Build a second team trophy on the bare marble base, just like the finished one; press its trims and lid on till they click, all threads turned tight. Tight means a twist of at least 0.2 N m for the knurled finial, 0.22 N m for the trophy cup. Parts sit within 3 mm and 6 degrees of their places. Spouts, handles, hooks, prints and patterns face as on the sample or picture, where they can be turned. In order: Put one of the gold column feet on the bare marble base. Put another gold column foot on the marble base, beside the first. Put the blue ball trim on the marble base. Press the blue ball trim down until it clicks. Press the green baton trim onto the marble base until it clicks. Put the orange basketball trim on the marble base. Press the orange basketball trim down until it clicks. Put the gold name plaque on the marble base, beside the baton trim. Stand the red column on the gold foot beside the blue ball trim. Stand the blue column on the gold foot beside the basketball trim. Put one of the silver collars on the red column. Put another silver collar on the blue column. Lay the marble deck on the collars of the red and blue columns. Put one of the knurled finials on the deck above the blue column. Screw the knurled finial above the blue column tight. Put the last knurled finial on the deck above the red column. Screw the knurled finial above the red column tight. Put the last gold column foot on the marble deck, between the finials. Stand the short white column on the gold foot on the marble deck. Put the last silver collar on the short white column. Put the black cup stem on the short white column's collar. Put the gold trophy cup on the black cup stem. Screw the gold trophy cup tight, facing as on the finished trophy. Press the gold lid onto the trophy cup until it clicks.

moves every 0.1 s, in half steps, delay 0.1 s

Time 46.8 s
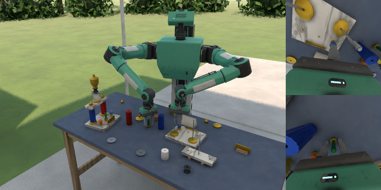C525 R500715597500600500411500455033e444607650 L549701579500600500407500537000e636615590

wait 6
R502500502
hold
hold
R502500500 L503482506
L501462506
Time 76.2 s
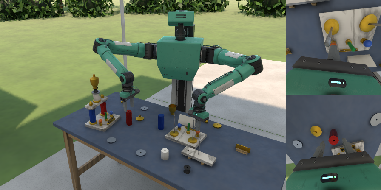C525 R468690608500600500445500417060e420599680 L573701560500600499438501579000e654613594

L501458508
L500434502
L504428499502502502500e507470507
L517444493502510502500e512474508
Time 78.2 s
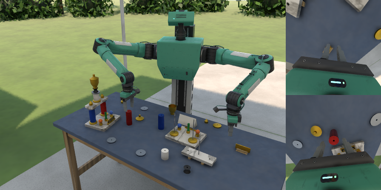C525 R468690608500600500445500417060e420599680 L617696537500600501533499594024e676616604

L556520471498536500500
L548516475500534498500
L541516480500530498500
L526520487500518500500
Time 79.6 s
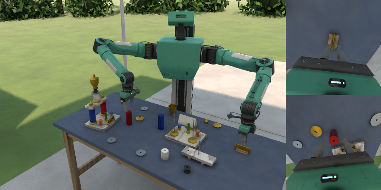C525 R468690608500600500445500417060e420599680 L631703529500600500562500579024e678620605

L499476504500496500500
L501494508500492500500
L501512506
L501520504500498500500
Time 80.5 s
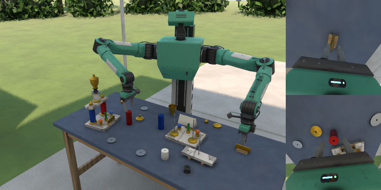C525 R468690608500600500445500417060e420599680 L631704530500600500559500581024e678621605

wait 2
L500510502
L500522502
L498528502
L498528502
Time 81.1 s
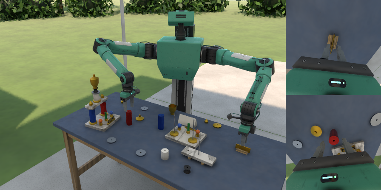C525 R468690608500600500445500417060e420599680 L631707530500600500559500581024e678623605

L500522502
L500514502
L498506502
hold
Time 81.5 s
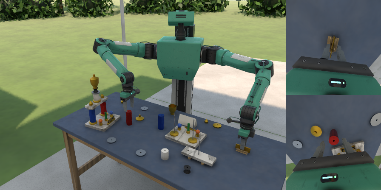C525 R468690608500600500445500417060e420599680 L631712530500600500559500581024e677624604

hold
L500496502500500500476
hold
L500498502
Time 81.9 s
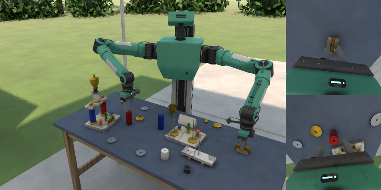C525 R468690608500600500445500417060e420599680 L630712530500600500559500581005e677624604

hold
hold
L503498506502498500500
hold
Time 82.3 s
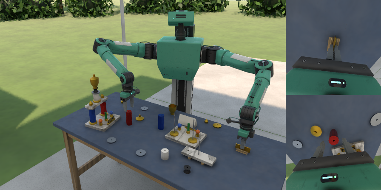C525 R468690608500600500445500417060e420599680 L630712529500600499559501581002e677624604

hold
Re501504496 L501478506e493488495
L499458504e495480497
L492442510e498474498
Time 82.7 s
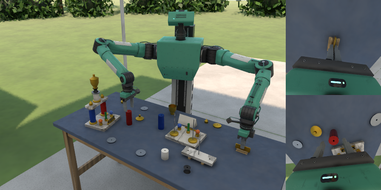C525 R468690608500600500445500417060e420600680 L630709529500600500559500581002e677622605

L477438518e500474500
L454448537
L433460553
L422466563
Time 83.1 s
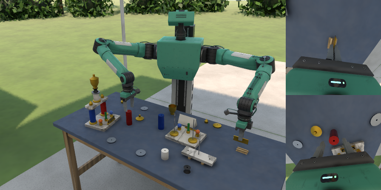C525 R468690608500600500445500417060e420600680 L621697537500600500558500581002e679617606

L417466566
L415468567e477482486
L413474569e470480483
L413480569502502500500e468486481
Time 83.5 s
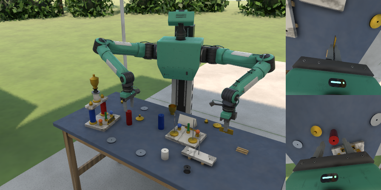C525 R468690608500600500445500417060e420600680 L605692549501600500558500581002e676613604

L415486569e461490479
L412492571e455490476
L413496571e451494475
L413498569e446496473
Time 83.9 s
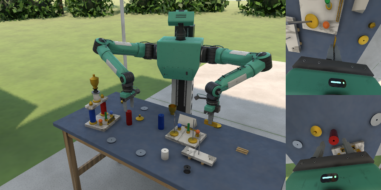C525 R468690608500600500445500417060e420600680 L584690566501600500559499581002e667611600

L417502566e442494474
L431510555
L449520542
L472540524
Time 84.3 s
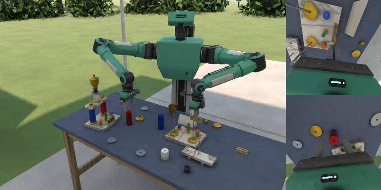C525 R468690608500600500445500417060e420600680 L570691576501600500559499581002e656610595

L490556510
L499554504
L500542502e487518494
L502522502
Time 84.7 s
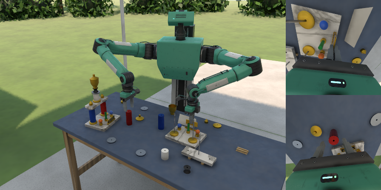C525 R468690608500600500445500417060e420600680 L568703578501600500559499581002e653616593

hold
hold
hold
hold
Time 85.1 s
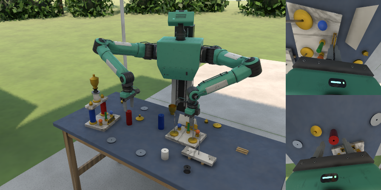C525 R468690608500600500445500417060e420600680 L568704578501600500559499581002e653616593

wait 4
L500498502498500498500
L500502502492502491500
L502504502490502490500
L500504502
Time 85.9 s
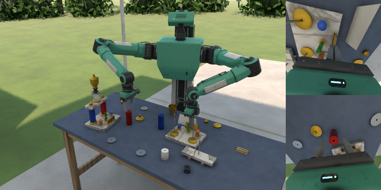C525 R468690608500600500445500417060e420600680 L568705578506600495560500580002e650615593

L500504500
hold
L500500500
hold
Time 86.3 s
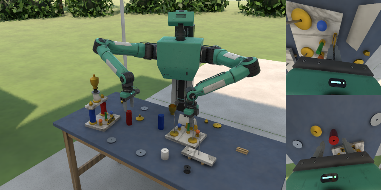C525 R468690608500600500445500417060e420600680 L568706578506600496560500580002e650615592

L498500500
L498500502
L499498504
L499498504
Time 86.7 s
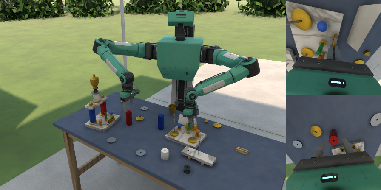C525 R468690608500600500445500417060e420600680 L567706578506600495560500580002e649616592

L499500504500500502500
L500502502503500506500
L502502500505500507500
L502504500505500507500
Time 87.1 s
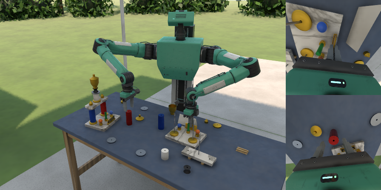C525 R468690608500600500445500417060e420600680 L567707578503600498560500580002e651617593

L502506500503500506500
L502508502
L502506502500500502500
hold
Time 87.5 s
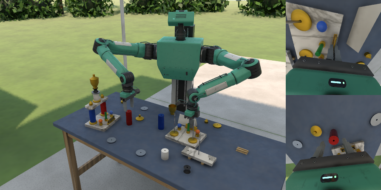C525 R468690608500600500445500417060e420600680 L567708578500600499560501580002e652618593

hold
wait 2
R500516502
R498534502
R498544502
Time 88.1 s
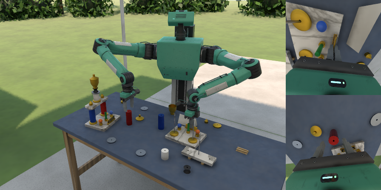C525 R468693609500600500445500417060e419602679 L567708578500600499560501580002e653618593

R498544502e505518483
R500536502
R500522502
R500510502
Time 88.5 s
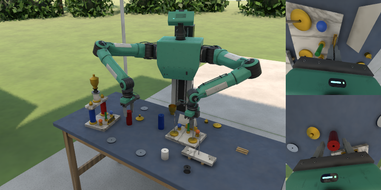C525 R467701609500600500445500417060e420605677 L567708578500600499560501580002e652618593

hold
hold
R502498502500500500460 L500498502500500500515
R502498502500500500460
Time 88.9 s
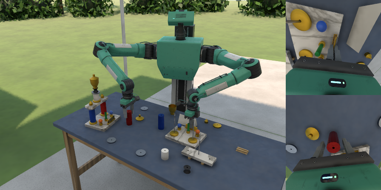C525 R467702609500600500445500417060e420605677 L567708578500600499560501580003e652618593

R500498502500500500460
R500498502500500500490
R500498502500500500490
R502498502500500500490
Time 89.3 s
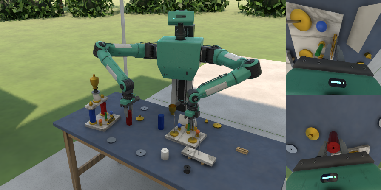C525 R467702609500600500445500417039e420605677 L567708578500600499560501580017e652618593

L500498502
hold
hold
hold
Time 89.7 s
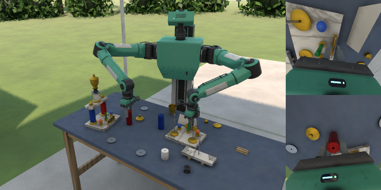C525 R467702609500600500445500417039e420605676 L567708578500600499560501580017e652618593

hold
R500480502 L500478502
R502462502 L500456502
R508446499 L502432502
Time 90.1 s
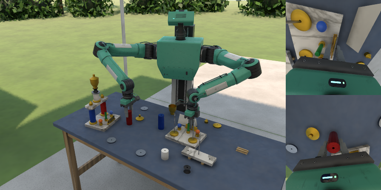C525 R467700608500600500445500417039e420604678 L567705578500600499560501580017e653616593

R517438493 L505422503e512462508
R539438479 L520426510502496500500e525460514
R559444469500502500500 L540440517502490500540
R574448462e547472447 L565452523500486500540
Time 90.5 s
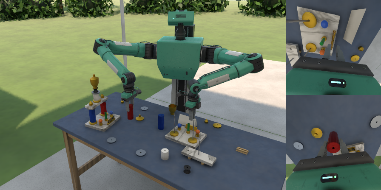C525 R473688605500600500445500417039e424598674 L570690580500600500558500581018e660609597

R578448459500502500500e553472443 L583458531500482500532
R579448457e557476443 L592462536500480500500
R579450457498502500500 L592466538500480500500
R578452459 L588472537502482498500
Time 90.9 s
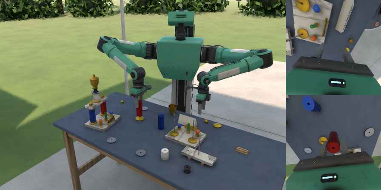C525 R490677596500600500443500418039e435592662 L588682586500600499547501588060e679607608

R577452457500502500500 L579478532502482498500
R579454457 L560484526500486500500
R579456457500502498500 L540488517500492500500
R579456457498502498500e573486456 L518492509
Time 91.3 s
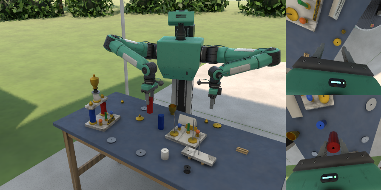C525 R507667586500600500442500418039e449589652 L603678592499600499536501593060e693609618

R577458457498502500500e577486457 L503496504
R577458457e581492456 L498498502
R577460457500502500500e582498460
R574462460e581500465
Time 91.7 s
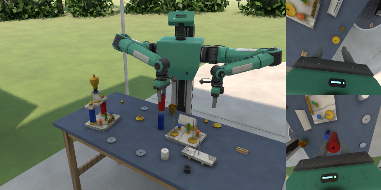C525 R526657574499600500441500419039e466586643 L605677593500600500536500593060e693609619

R567470465498502498500
R550488474
R534510484
R515524493500500500500
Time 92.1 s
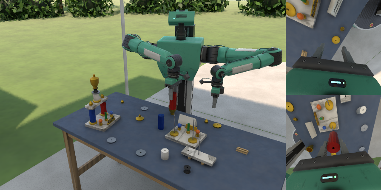C525 R537654568500600500440499420039e478588638 L605677593500600500536500593060e693609619

R504528499
R498518502
hold
hold
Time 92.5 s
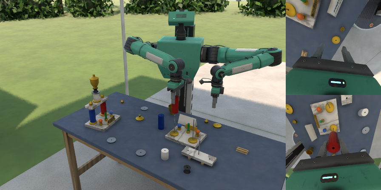C525 R538659567500600500440500420039e479590637 L605677592500600500536500593060e693609619

hold
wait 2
R497498505
hold
hold
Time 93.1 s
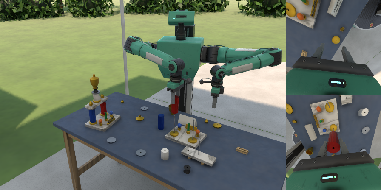C525 R538659567500600500440500420039e478590637 L605677593500600500536500593060e693609619

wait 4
R498500502
R498502502
R500506502
R500508502
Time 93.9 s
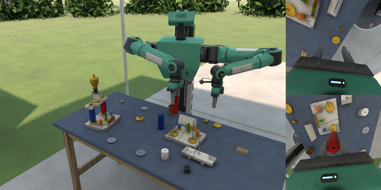C525 R538660567500600500440500420039e478590637 L605677593500600500536500593060e693609619

R498508502
R499506504
R499504504
hold
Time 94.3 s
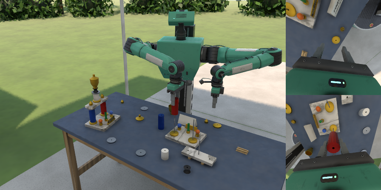C525 R538661567500600500440500420039e478591637 L605677593500600500536500593060e693609619

hold
R498498502
hold
R498506502
R498522502
R499540504
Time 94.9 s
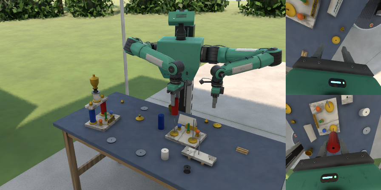C525 R538663567500600500440500420039e478592636 L605677593500600500536500593060e693609619

R499554504
R498578502
R498606500
R498620500
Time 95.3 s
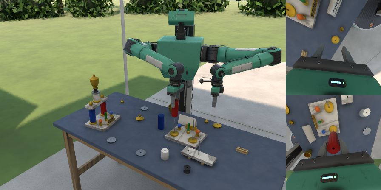C525 R538671567500600498440498420039e478599635 L605677593500600499536501593060e693609619

R498574502
R497552507e507526493
R497548505
R498542502
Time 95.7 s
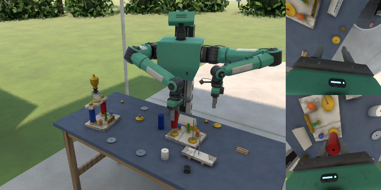C525 R538689567500600500440499420039e479606633 L605677593500600500536500593060e693609619

R498528502
R498512502
hold
R499498504500500500516
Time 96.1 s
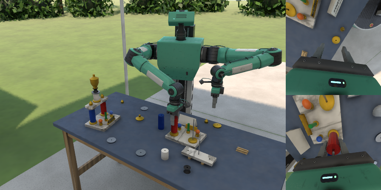C525 R538694567500600500440500420039e479608632 L605677593500600500536500593060e693609619

hold
hold
hold
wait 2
R498480502
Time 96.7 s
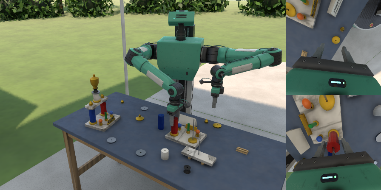C525 R538694567499600500440500420055e479608632 L605677593500600500536500593060e693609619

R498458502
R498438502
R499428504
R496424503
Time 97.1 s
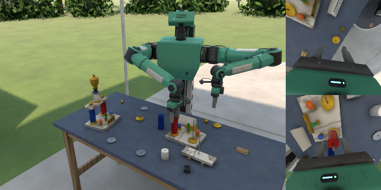C525 R538683567500600500440500420055e478602634 L605677593500600500536500593060e693609619

R492428501
R480448500
R461474499500500500520 L496498503
R436500498 L480498502500502500500
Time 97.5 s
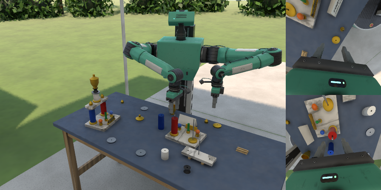C525 R535672567500600500440499420055e475596636 L605677593500600500536500593060e693609619

R418518497e454508513 L460498501500506500500e464484470
R406528495500498500500e450514515 L433498500500510498500e442478450
R401530494e448520516 L415498502500514498500e422478441
R401532494500498500500e450526515 L405500501500516500500e412482441
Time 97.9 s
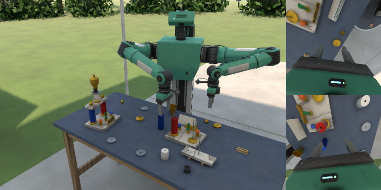C525 R515677566500600500441500419075e463599640 L592677592501600500542500591060e681605609

R403530494e452526517 L401500502500516502500e406486444
R404530495500498500500e456526516 L401500502500516500500e405488448
R402530496 L398500501498516500500
R401532494500498500500 L396502501498516500500
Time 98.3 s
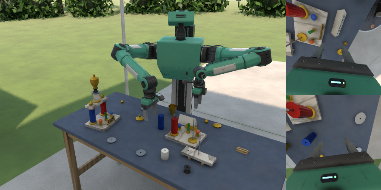C525 R496683564500600500442500419075e453604644 L573678592501600500552500586060e660602598

R403534494 L398502501500516502500
R403534494498498500500 L399504502500516502500e399500472
R406534495 L401504502498516500500
R406534495500498500500 L401504502498516500500
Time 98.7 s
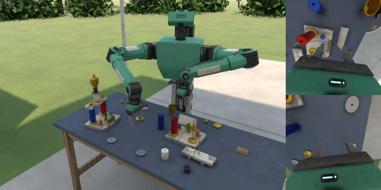C525 R473692563500600500443500418075e445610648 L548679592501600500563500578060e638602592

R405536493 L400506500500516502500
R405536493500498502500 L406506499500516502500e405512493
R409534494 L413508500498516500500
R418528495 L433518502498512500500
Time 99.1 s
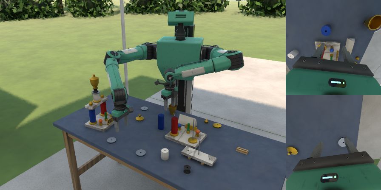C525 R454699561500600501444500417075e442618650 L529680592501600500571499571060e617604590

R432528496498498500500 L458530502
R461526499 L484534499500502502500
R486524501 L498530500
R498512502 L502518502
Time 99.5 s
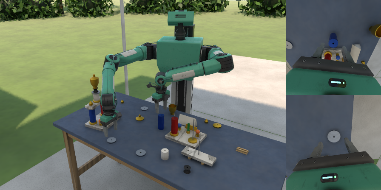C525 R442706561500600500445500416075e441623650 L521687592501600500574499567060e611609590

hold
hold
R502498502
hold
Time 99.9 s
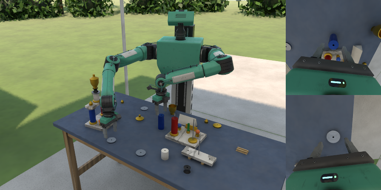C525 R442707561500600500445500416075e441624650 L521688592500600500574500567060e611610590

hold
R504496501
R506496501 L504498501
hold
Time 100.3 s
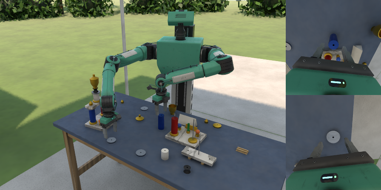C525 R442707560500600500445500416075e442624650 L521688592500600500574500567060e611610590

hold
hold
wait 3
L502516502
L500534502e492514499
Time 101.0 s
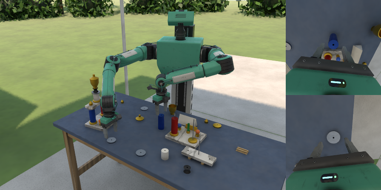C525 R442707560500600500445500416075e442624650 L521690592500600500574500567060e611611590

L500546502
L500548502
L502538502
L502522502
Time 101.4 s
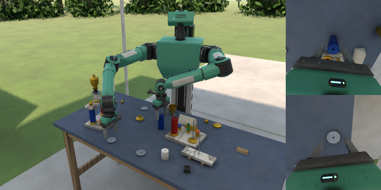C525 R442707560500600500445500416075e442624650 L521699592500600500574500567060e609615589

L502510502
hold
hold
L502498502500502500460
